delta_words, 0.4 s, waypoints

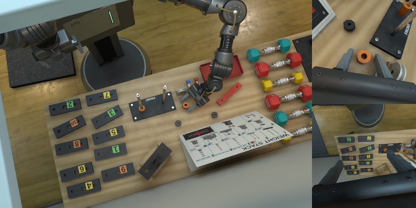R -308 819 315, 0 100 0, 91 0 42, 110. L 157 1288 234, -58 71 -40, -57 0 82, 54. Base. Camera 1311, 0 98 18, 100 0 0

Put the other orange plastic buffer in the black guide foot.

R left 1 L down 3 tipaway 0
